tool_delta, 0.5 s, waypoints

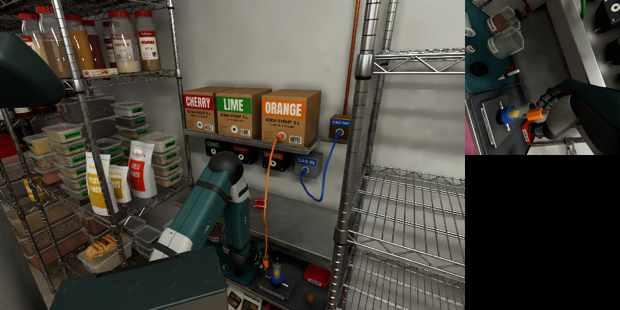R 98 814 823, 46 88 12, 19 -22 96, 34, tips 15 21 124, 24 71 126, 6 71 125. Base. Camera 1513, -2 37 93, 100 4 0

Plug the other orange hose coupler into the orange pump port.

R500500500500500500483t500507500i500487500m500490500 B500500500
